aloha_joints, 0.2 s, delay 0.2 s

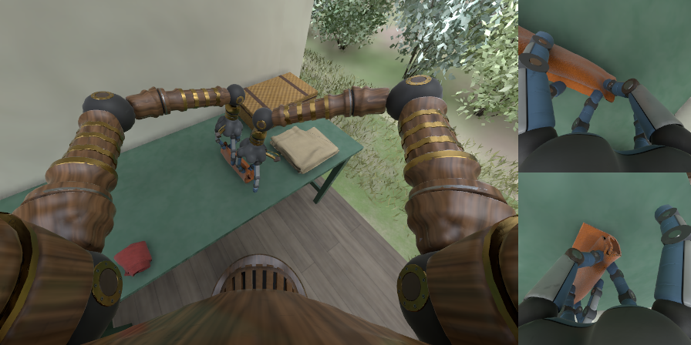R joints 24 91 -111 105 96 -56 -37, 577 64 871, -12 27 -95, -37 88 30, 8, tips 0 -14 179, 115 0 177, 0 13 179, -116 0 177. L joints 27 85 -104 82 84 -92 -11, 726 178 871, -12 27 -95, -37 88 30, 6, tips 0 10 179, 116 0 177, 1 -16 178, -116 0 177. Torso joints 319. Base. Head 0 56. Camera 110 1 1551, 55 0 -83, 1 -100 0
[0.470, 1.491, -1.819, 1.426, 1.468, -1.611, -0.190, 0.03, 0.000, 0.010, 0.179, 0.116, 0.000, 0.177, 0.001, -0.016, 0.178, -0.116, 0.000, 0.177, 0.421, 1.587, -1.931, 1.827, 1.680, -0.969, -0.637, 0.04, 0.000, -0.014, 0.179, 0.115, 0.000, 0.177, 0.000, 0.013, 0.179, -0.116, 0.000, 0.177, 0.319, 0.000, 0.000, 0.000, 0.005, 0.979]

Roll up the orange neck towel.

[0.253, 1.477, -1.876, 1.156, 1.479, -1.742, -0.241, 0.00, 0.000, 0.000, 0.173, 0.115, 0.000, 0.177, 0.000, -0.002, 0.171, -0.115, 0.000, 0.177, 0.565, 1.466, -1.888, 1.761, 1.812, -0.932, -0.922, 0.00, 0.000, -0.004, 0.173, 0.115, 0.000, 0.177, 0.000, -0.001, 0.170, -0.116, 0.000, 0.177, 0.320, 0.000, 0.000, 0.000, 0.005, 0.979]
